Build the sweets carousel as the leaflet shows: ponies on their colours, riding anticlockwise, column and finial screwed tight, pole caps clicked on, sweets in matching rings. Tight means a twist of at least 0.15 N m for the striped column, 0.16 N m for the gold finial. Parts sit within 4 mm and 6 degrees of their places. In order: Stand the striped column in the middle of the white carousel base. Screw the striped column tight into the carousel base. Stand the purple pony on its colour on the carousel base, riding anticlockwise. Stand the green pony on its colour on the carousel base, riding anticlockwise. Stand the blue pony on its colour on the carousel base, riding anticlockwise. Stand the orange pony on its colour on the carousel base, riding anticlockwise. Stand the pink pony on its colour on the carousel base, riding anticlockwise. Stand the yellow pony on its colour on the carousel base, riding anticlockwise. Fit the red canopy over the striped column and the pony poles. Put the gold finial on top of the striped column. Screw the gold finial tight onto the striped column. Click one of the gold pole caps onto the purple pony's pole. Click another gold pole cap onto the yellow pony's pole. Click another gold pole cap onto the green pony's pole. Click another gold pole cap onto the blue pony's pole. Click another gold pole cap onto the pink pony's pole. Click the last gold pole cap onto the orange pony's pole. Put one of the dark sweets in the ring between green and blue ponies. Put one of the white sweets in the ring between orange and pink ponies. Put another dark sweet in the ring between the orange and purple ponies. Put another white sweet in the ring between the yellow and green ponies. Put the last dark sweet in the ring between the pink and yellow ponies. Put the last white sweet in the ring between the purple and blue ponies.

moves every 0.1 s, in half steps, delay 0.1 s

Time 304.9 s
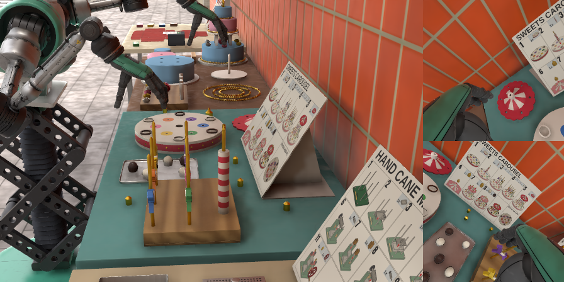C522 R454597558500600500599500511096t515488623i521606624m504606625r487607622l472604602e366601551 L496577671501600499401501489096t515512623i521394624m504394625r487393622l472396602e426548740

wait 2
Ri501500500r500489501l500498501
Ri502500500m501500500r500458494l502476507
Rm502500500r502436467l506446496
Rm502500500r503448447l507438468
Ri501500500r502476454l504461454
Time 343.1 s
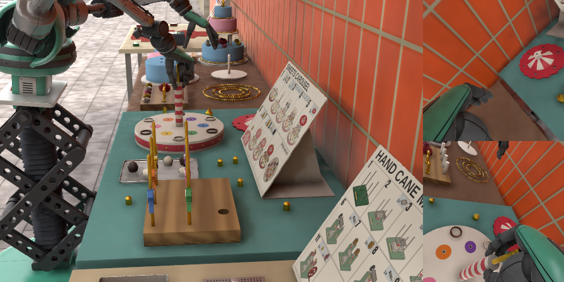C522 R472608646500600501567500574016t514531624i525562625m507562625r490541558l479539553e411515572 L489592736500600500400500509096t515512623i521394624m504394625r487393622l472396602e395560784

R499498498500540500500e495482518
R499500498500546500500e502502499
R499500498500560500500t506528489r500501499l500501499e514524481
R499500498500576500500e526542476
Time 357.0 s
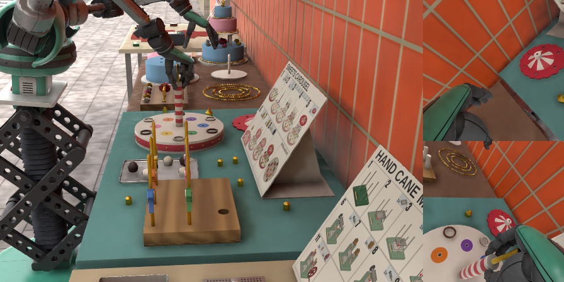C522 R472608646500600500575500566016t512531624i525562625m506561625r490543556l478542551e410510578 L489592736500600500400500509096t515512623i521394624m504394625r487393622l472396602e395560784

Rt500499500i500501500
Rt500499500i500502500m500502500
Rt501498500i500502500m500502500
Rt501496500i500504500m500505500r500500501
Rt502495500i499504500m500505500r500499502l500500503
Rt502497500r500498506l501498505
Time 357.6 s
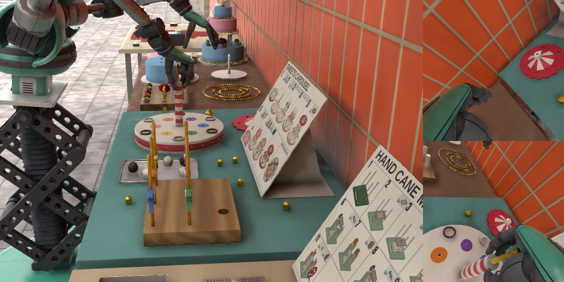C522 R472608646499600500575500566023t512527624i525566626m506565625r490543556l478542551e410509578 L489592736500600500400500509096t515512623i521394624m504394625r487393622l472396602e395560784

Rr500499504l501498506
Rr500499506l500499503
Rr500499505l500500502
Rl500500502
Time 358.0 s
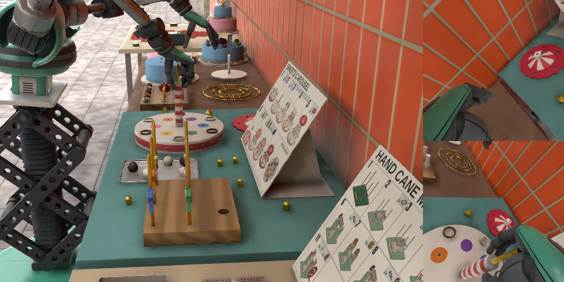C522 R472608646499600500575500566029t514525624i524569626m506568625r490541561l479540556e410509578 L489592736500600500400500509096t515512623i521394624m504394625r487393622l472396602e395560784

Rr500500502
Rr500500501
Rt501500501
Rt501503501i500495500m500497501l501499501
Rt501504501i500494500m500496501
Rt500506500i500494500
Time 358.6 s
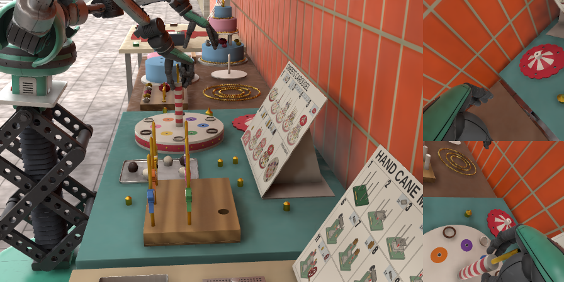C522 R472608646500600500575500566029t515525625i524568626m506568625r490540566l478540559e410509578 L489592736500600500400500509096t515512623i521394624m504394625r487393622l472396602e395560784

Rt500506500i500494500m500494500
Rt500501500i500499500m500494500
Rt500501499m500494499
Rt500507499i499495499m500498499
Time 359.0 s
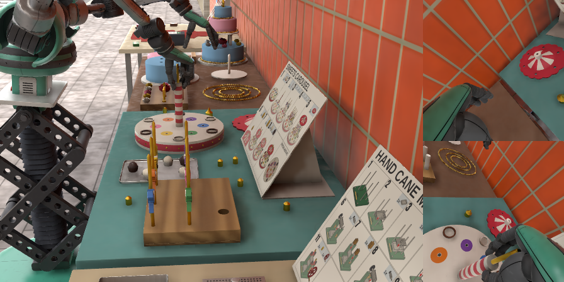C522 R472608646500600500575500566020t515528625i525564626m506563626r490540566l479539559e410509578 L489592736500600500400500509096t515512623i521394624m504394625r487393622l472396602e395560784

Rt502520494i498488497m500493496r500500498l500500499
Rt503528490i497484495m499489494r500500497l500500497
Rl501500497
Rm499489495r500500497
Rt503527490i497484494r500500497l501501498
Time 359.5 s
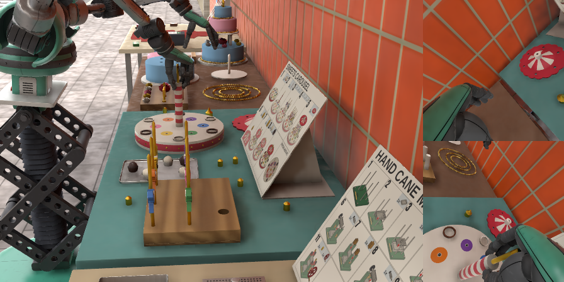C522 R472608646499600500575500566016t515530625i524563626m506561625r490540563l479539557e410509578 L489592736500600500400500509096t515512623i521394624m504394625r487393622l472396602e395560784

Rm500489495l500500498
Rt503528489i498483494m500488495r500500497l500500498
Ri498483494l500500498
Rt503529489r500501497l500501498
R498498501500504500500t504532487i496482493m499486494l500501498e499500498
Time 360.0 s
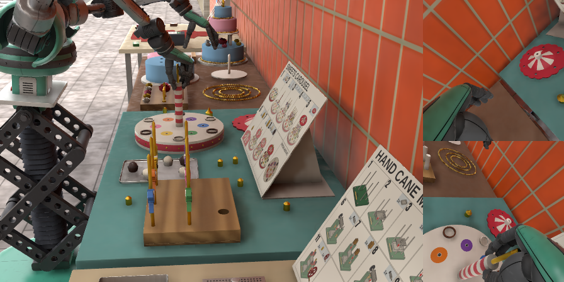C522 R472608646500600500575500566016t515530625i525563626m506560625r490540560l479540554e410509578 L489592736500600500400500509096t515512623i521394624m504394625r487393622l472396602e395560784

R498498501499508498500t504535484i496480492m499485492r500501498l500501498e500498500
R498498501499510498500e501498502
R500498500500510500500r499501499l500501499
R500498500500510500500t505534485m499485493e500502500
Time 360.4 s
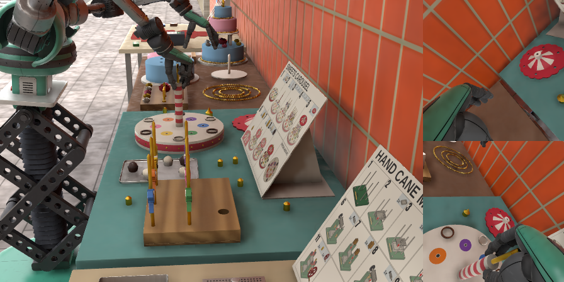C522 R472608646500600500578500562015t514531624i526562626m506560625r490541557l478541552e410509578 L489592736500600500400500509096t515512623i521394624m504394625r487393622l472396602e394560784

R500498500500512500500e500504496
R498498501500512500500r500501499e501508493
R498498501500510500500e503508492
R498498501500510500500e504510489
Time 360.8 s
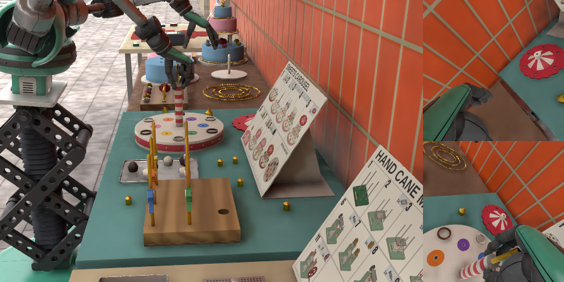C522 R472608645500600500583500556014t514531624i526562626m505559625r490542557l478542551e410510578 L489592736500600500400500509096t515512623i521394624m504394625r487393622l472396602e394560784

R500498500500510500500e504512489
R500498500500512500500e504512489
R500498500498512501500t507534485i494480492r500501500e504514489
R500498500498512501500t508533486m501488494
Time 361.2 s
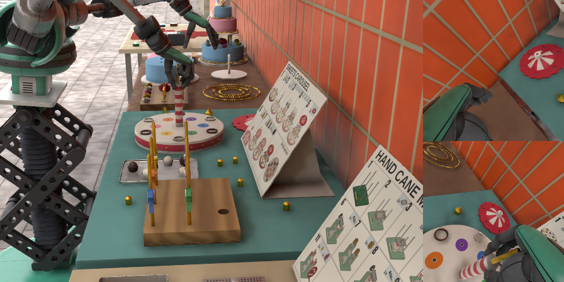C522 R472608646500600500586500551014t513531624i527562626m505559625r490542556l478542551e410512576 L489592736500600500400500509096t515512623i521394624m504394625r487393622l472396602e394560784

R500498500500510500500t508526490i495483494m501490496r500501499e505512491
R500498500500510500500t509530488i495482493m501489495e506514489
R500498500500512500500t509533486i495480492m500487494e508516488
R500500500500510500500t510534485m500486493
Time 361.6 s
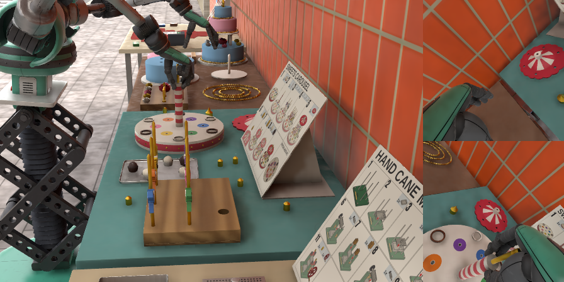C522 R472608646500600500590500543014t512531624i526561626m506560625r490543556l478542551e411515573 L489592736500600500400500509096t515512623i521394624m504394625r487393622l472396602e394560784

R500500500500496500500e497494503 L500498500
Ri494480492e495492504
Ri493480491
hold
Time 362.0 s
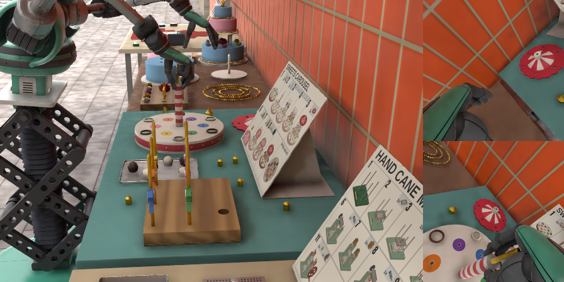C522 R472608645500600500590500543014t513531624i527561626m507560625r490543556l478542551e412515573 L489592736500600500400500509096t515512623i521394624m504394625r487393622l472396602e395560784

Rt510535484i494479491
R498498501500502500500
R498498501500506500500e502506495
R498498501501508502500e504510494
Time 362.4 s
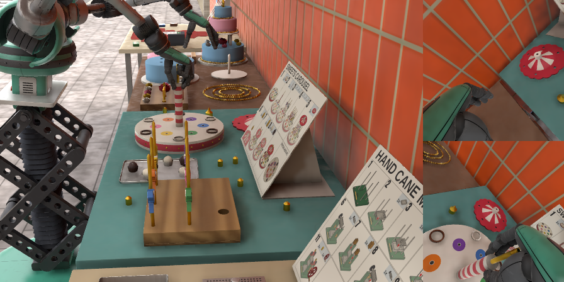C522 R473608645500600500590500543015t513531624i525562626m507560625r490543556l478542551e411515573 L489592736500600500400500509096t515512623i521394624m504394625r487393622l472396602e395560784

Re504508494
Rt511535484
hold
hold
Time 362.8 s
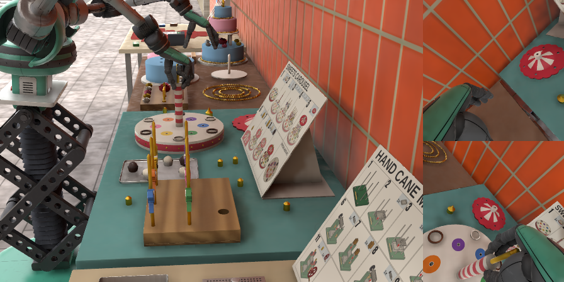C522 R473608645500600500592500540015t513531624i525562626m507560625r490543556l478542551e412516572 L489591736500600500400500509096t515512623i521394624m504394625r487393622l472396602e394560784

R498500501500504500500
R498500501500508500500e503508497
Re504510494
Rt512535484m498486493
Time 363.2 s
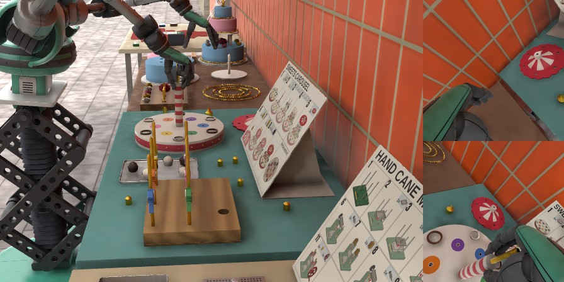C522 R473608645500600500593500538015t513531624i525562626m507560625r490543556l478542551e412517572 L489592736500600500400500509096t515512623i521394624m504394625r487393622l472396602e394560784

hold
hold
R498498501500504500500
R500498500500508500500t513535484i494477490m499488494e503508497
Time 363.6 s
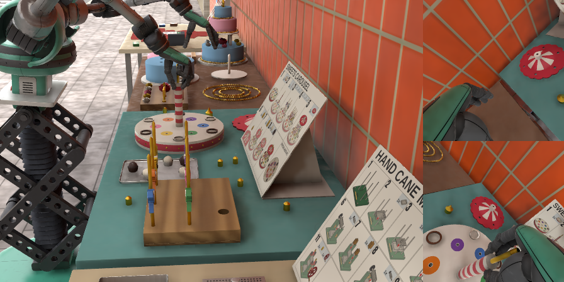C522 R473608645500600500593500537014t513531624i526562626m506558625r490543556l478542551e413518571 L489592736500600500400500509096t515512623i521394624m504394625r487393622l472396602e394560784

Re505510496
hold
R498498501500502500500i501477491m500491495
Rm501494497
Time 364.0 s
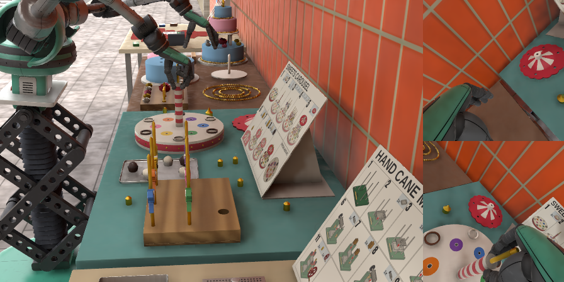C522 R473608645500600500594500534013t514531624i518563626m505556624r490543556l478542551e413519570 L489592736500600500400500509096t515512623i521394624m504394625r487393622l472396602e394560784

Rt509535484m501500501
Rt506532485i497475490m500497499
R498498505
hold
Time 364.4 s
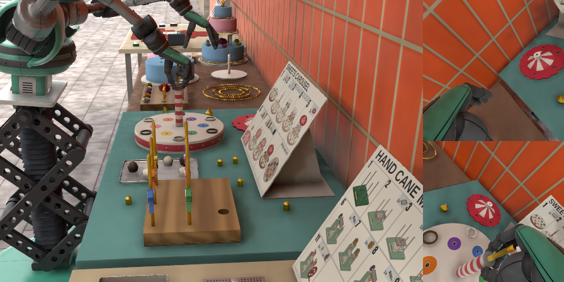C522 R473608644500600500595500532010t519532625i526564626m506550621r490543556l478542551e413519570 L489591735500600501400500509096t515512623i521394624m504394625r487393622l472396602e395560784

hold
Ri490475489
R498498505t513529487i489475489
R498498505500500500500
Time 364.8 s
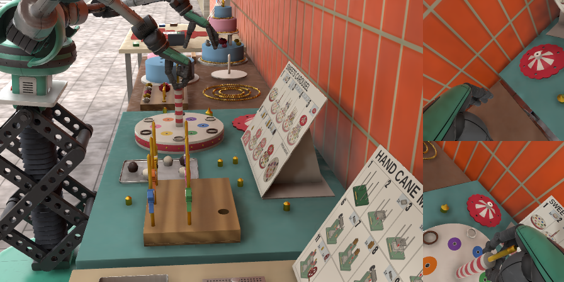C522 R473608644500600500595500533004t512536623i531562626m505546619r490543556l478542551e413519570 L489592736500600500400500509096t515512623i521394624m504394625r487393622l472396602e394560784

R496498502t515529486i486474488
hold
Rt516528486i487473487m500500499
Rt517529486i491472488
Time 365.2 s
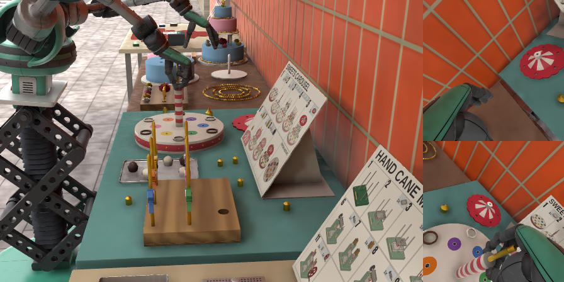C522 R473608644500600500595500532003t512536623i530562626m505547619r490543556l478542551e413519570 L489592736500600500400500509096t515512623i521394624m504394625r487393622l472396602e394560784

hold
Ri496473489
hold
Rt509527489i499477491
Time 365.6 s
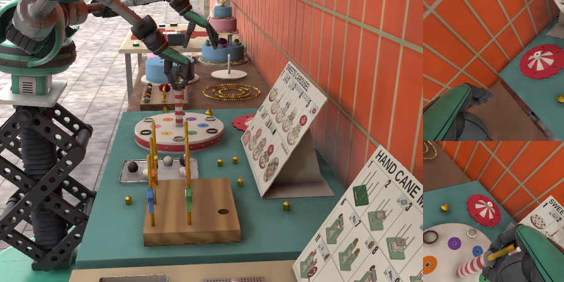C522 R473608643500600500595500533007t518534624i521564626m505547618r490543556l478542551e413519570 L489591736500600500400500509096t515512623i521394624m504394625r487393622l472396602e394560784

Rt502512496i505493498
Rt496498501i504505502
Rt495497500i502506501m500502500
R499498513t497496500i501506501m500503501
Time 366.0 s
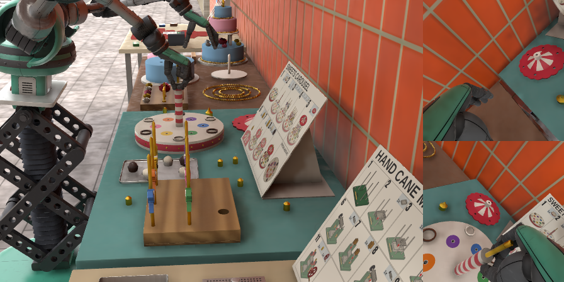C522 R473608642500600500595500532003t520535624i520561626m505546618r490543556l478542551e412519569 L489591735500600501400500509096t515512623i521394624m504394625r487393622l472396602e395560784

Rt501497500i501504500m500503501
Rt503497500i500504500m500504501
Rt502492500i501507499m500516504r500498504l500499504
R500500500t500488499i502508499m501522505l500499503
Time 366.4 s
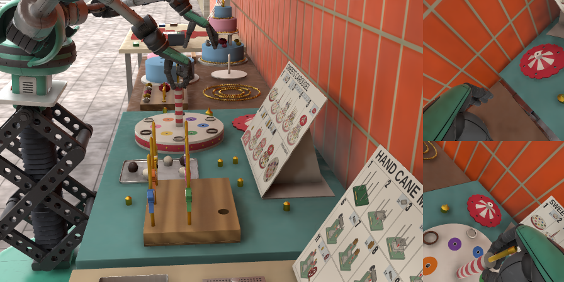C522 R473608644500600500595500533013t516530624i521567627m505549619r490543556l478542551e413519570 L489592736500600500400500508096t515512623i521394624m504394625r487393622l472396602e394560784

Rt498491500i502504499m501521505r500498507l501498506
Rt498496500i502501500m501511503l500499503
Rt499501501i501499500r500500503l500500503
Ri501499500r500500502l500500502
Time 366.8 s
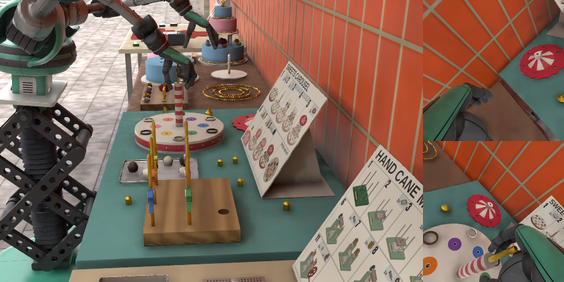C522 R473608644500600500595500533039t516519624i523574625m506572625r490541562l478540556e413519570 L489592736500600500400500509096t515512623i521394624m504394625r487393622l472396602e394560784

Rr500500502
Rr500500502
Rr500500502l501500501
hold
Rr500499501
R499500503
R496500511e506506499
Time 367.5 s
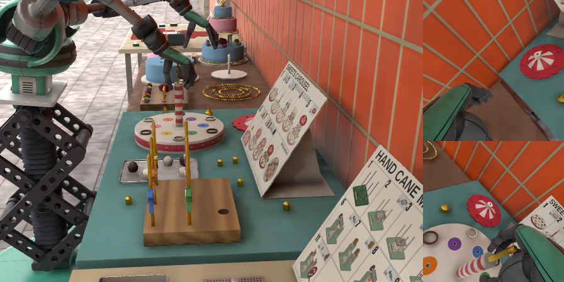C522 R473608644500600500595500533037t516521625i524573625m506573625r490540566l479540559e413519570 L489592736500600500400500509096t515512623i521394624m504394625r487393622l472396602e394560784

R494498516500498500500e509510501
R493498514e508512499
R495498509e506512498
hold
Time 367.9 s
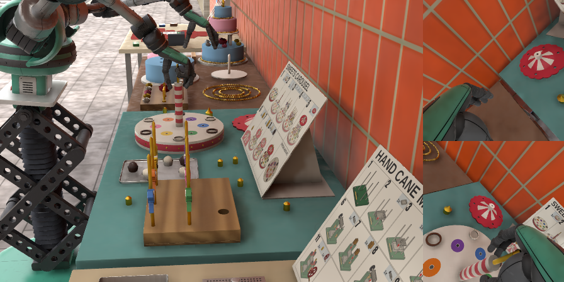C522 R472608647500600500594500533037t516521625i524573625m506573625r490540566l479540559e414520570 L489592736500600500400500509096t515512623i521394624m504394625r487393622l472396602e394560784

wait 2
R500500500
Rt499502500i500499500m500499500
Rt499506500i500495500m500495500
Ri500495500
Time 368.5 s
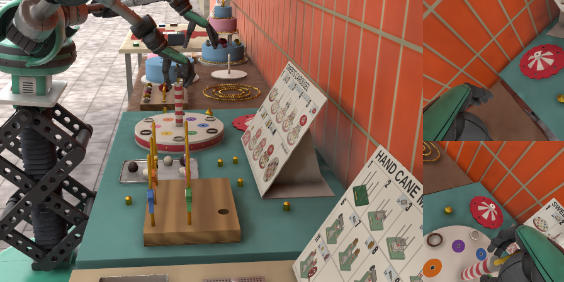C522 R472608647500600500594500533036t515522625i524573625m506572625r490540566l479540559e414522570 L489592736500600500400500509096t515512623i521394624m504394625r487393622l472396602e395560784

Rt500506500i500495500m500495500
Rt500506500i500494500m500495500
Rt500505500i500495500m500495500
Rt500505500i500494500m500495500
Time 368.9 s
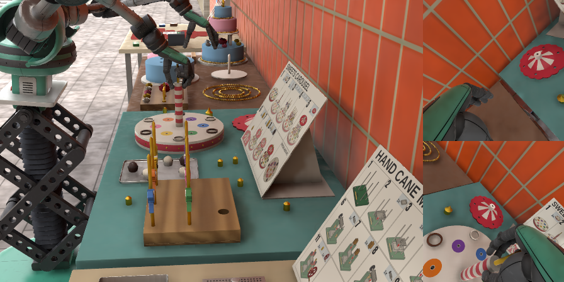C522 R472608647500600500594500533022t515529625i524566626m506566625r490540566l479540559e414522570 L489592736500600500400500509096t515512623i521394624m504394625r487393622l472396602e394560784

Rt500500499i500494500m500500499
Ri500494500m500501500
Rt500505498i500498499m500498499
Rt502520494i498493497m500491497r500501498l500500499
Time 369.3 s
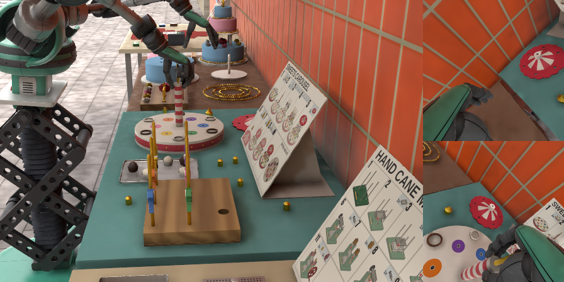C522 R472608647500600500594500533020t515528625i524561626m506566625r490540566l479540559e414522570 L489592736500600500400500509096t515512623i521394624m504394625r487393622l472396602e394560784

Rt503527491i498490495m499487495r500500497l500500497
Ri498490496
Rt503526491i498489496m499487495r500500497
Rr500500497l501501498
Rl501501498
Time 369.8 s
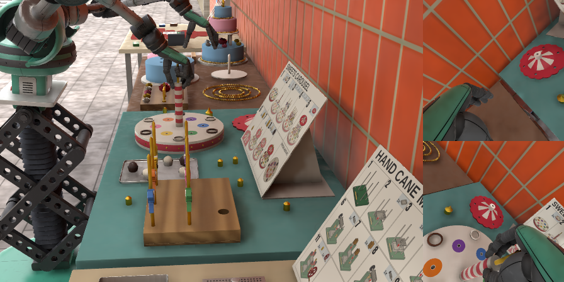C522 R472608647500600500594500533016t515532624i524560625m506565625r490540562l479540556e414522570 L489592736500600500400500509096t515512623i521394624m504394625r487393622l472396602e394560784

Ri498488496r500500497l500501498
Rt503528489i497487495m500485494l500500498
R502498499500502500500t503530488i497486495r500501497l500500498
R502498499500506500500t503533486i497485494m500483493l500501498e504506498
R502498499500510500500t504535484i497484493m499482492l500501498e506508498
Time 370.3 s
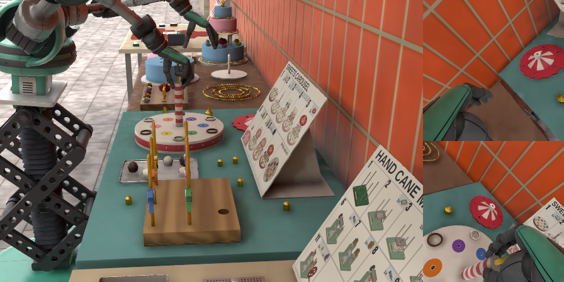C522 R472608647500600500595500533015t515532624i524560625m506565625r490541558l479541553e414522570 L489592736500600500400500509096t515512623i521394624m504394625r487393622l472396602e394560784

R500498500500512500500r499501498e507514497
R502498499500512500500i497484494
R502498499500512500500
R502498499500510500500r500502499
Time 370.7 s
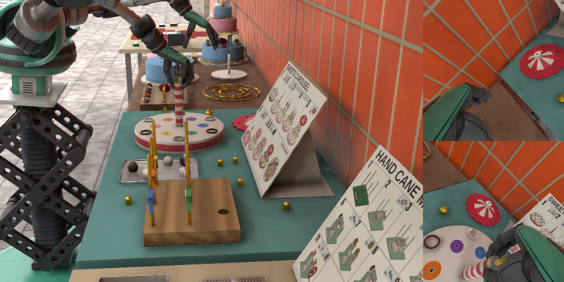C522 R472608647500600500597500525015t515532624i524560625m505564625r490542556l478542551e416524569 L489592736500600500400500509096t515512623i521394624m504394625r487393622l472396602e395560784

R502500499500510500500e507508501
R502498499500512500500e510516498
R502498499500512500500
R502500499500512500500e509512501
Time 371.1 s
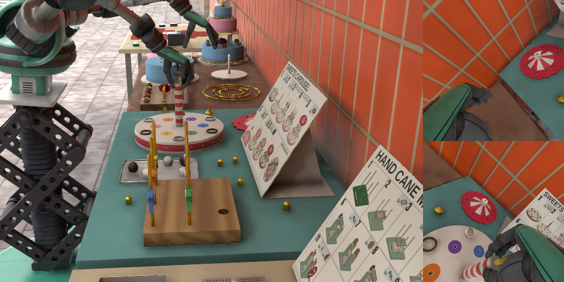C522 R472608647500600500598500519015t515532624i524559625m505564625r490543556l478542551e417525570 L489591736500600500400500509096t515512623i521394624m504394625r487393622l472396602e395560784

R500498500500510500500
R502498499500510500500
R502498499500510500500
R502498499500512500500
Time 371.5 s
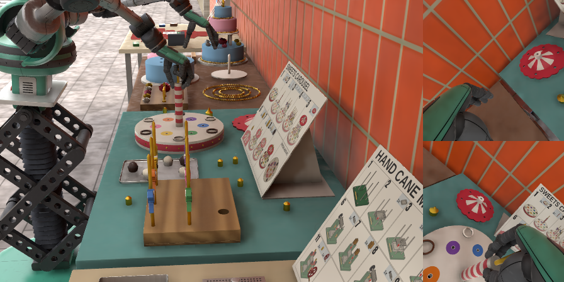C522 R472608647500600500599500511015t515532624i524559625m505564625r490543556l478542551e418526570 L489592736500600500400500509096t515512623i521394624m504394625r487393622l472396602e394560784

R500498500500512500500
R502498499500512500500t503534484
R502498499500512500500
R502498499500512500500
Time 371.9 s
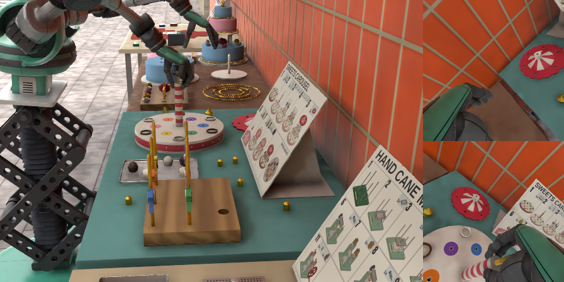C522 R472608647500600500600500503015t514532624i524559625m505564625r490543556l478542551e419525572 L489592736500600500400500509096t515512623i521394624m504394625r487393622l472396602e394560784

R502498499500512500500e507504506
R502498499500512500500
R502500499500512500500e509512501
R501498497500512500500
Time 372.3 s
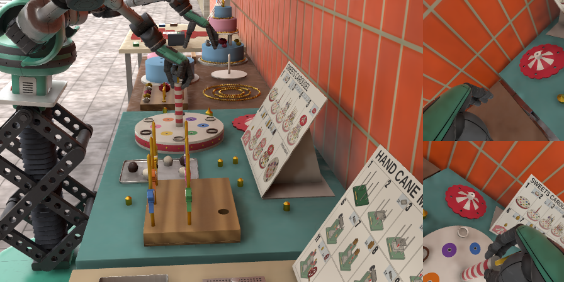C522 R472608647500600500600500496014t512532624i524558625m505565625r490543556l478542551e421526574 L489592736500600500400500509096t515512623i521394624m504394625r487393622l472396602e395560784

R501498497500512500500t507535484i497486494m500481491
R501498497500512500500
R501498497500512500500
R501498497500510500500e507506506
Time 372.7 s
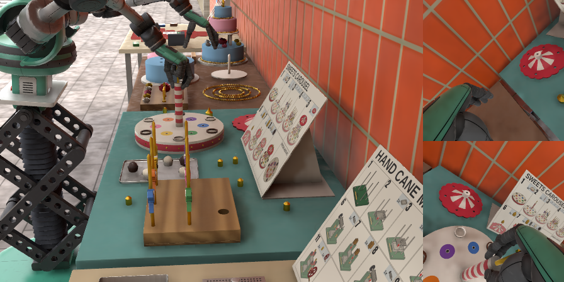C522 R472608647500600500599500487014t512532624i524558625m505565625r490543556l478542551e422526575 L489592736500600500400500509096t515512623i521394624m504394625r487393622l472396602e394560784

Re503502503
hold
Rt509535484
R499500498
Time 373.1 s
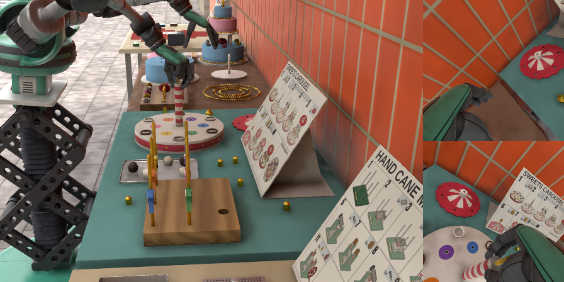C522 R472608647500600501599500484014t512532624i524558625m505565625r490543556l478542551e423526575 L489592736500600500400500509096t515512623i521394624m504394625r487393622l472396602e394560784

hold
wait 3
R500498500500504500500
R500498500500508500500
hold
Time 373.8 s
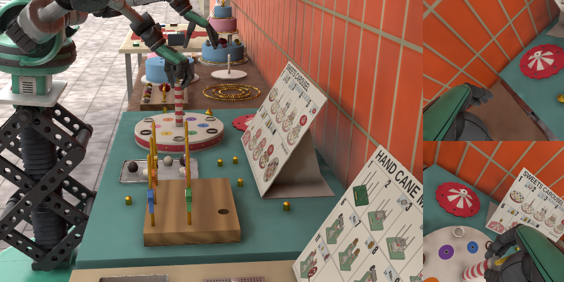C522 R472608647500600500599500484014t512532624i524558625m505565625r490543556l478542551e423526576 L489592736500600500400500509096t515512623i521394624m504394625r487393622l472396602e394560784

hold
Rt510535484m500481490
hold
hold
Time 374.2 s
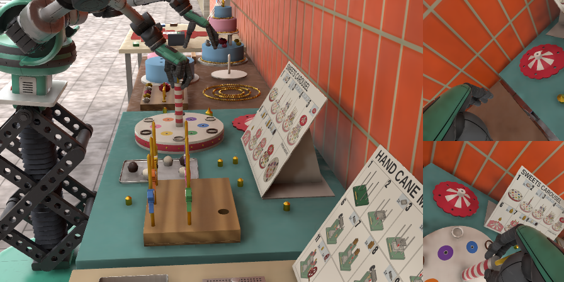C522 R472608647500600500598500481014t512532624i524558625m505565625r490543556l478542551e423526576 L489592736500600500400500509096t515512623i521394624m504394625r487393622l472396602e394560784

hold
hold
R498498501500504500500
R498498501500506500500
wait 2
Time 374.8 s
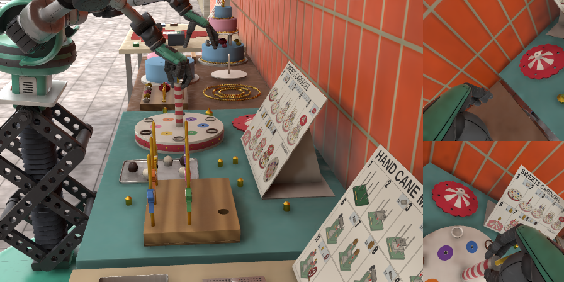C522 R472608647500600500598500480014t512532624i524558625m505565625r490543556l478542551e423526577 L489592736500600500400500509096t515512623i521394624m504394625r487393622l472396602e394560784

R499498498500504500500
R499498498500506500500t511535484i496485493m501480490
hold
hold
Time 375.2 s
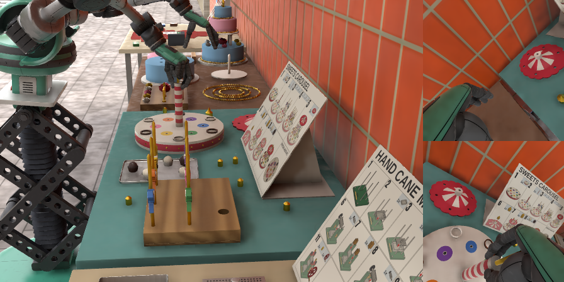C522 R472608647500600500597500478014t513532624i524558625m506565625r490543556l478542551e424526577 L489592736500600500400500509096t515512623i521394624m504394625r487393622l472396602e394560784

R498498501500506500500
R497498499500510500500
Rt503531485i498486494
R492496497t494519490i499487495m497484494
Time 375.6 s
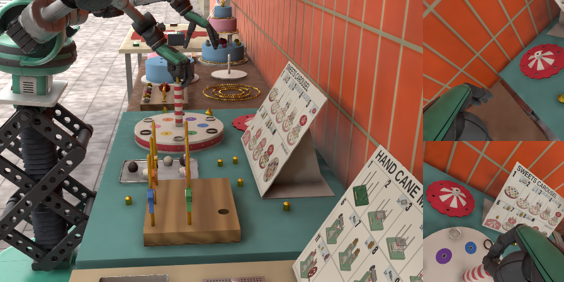C522 R473608648500600501596500473000t526549619i521556624m509562624r490543556l478542551e424526579 L490592736500600500400500508096t515512623i521394624m504394625r487393622l472396602e394560784

Rt494517491
hold
Rt494518490i499485494m497483492
R497498499500500500500
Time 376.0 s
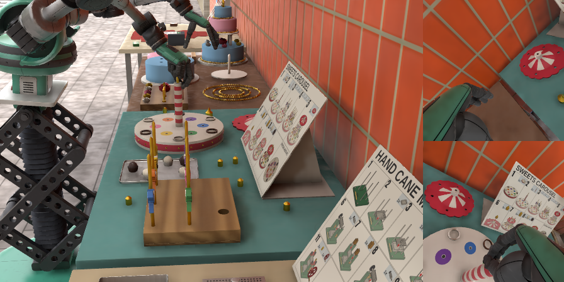C522 R473608648500600500596500473000t525549619i522557624m508562625r490543556l478542551e424526579 L489592736500600500400500509096t515512623i521394624m504394625r487393622l472396602e394560784

Rt494519490
Ri498484493
Ri498483493m501484492
Rt497518490
